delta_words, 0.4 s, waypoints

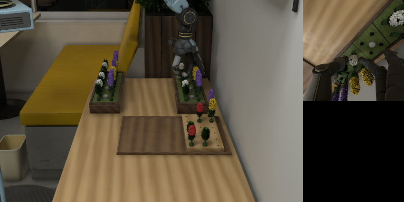R 155 660 1861, -1 100 0, 75 1 66, 28, tips 0 -26 175, 30 94 177, 0 25 178, -30 96 176. Base. Camera 780, 0 39 92, 100 0 0

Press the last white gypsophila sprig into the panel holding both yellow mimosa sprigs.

R up 4 tipaway 0 close 14t500510497i500500500m500485496r500500500 B500500500
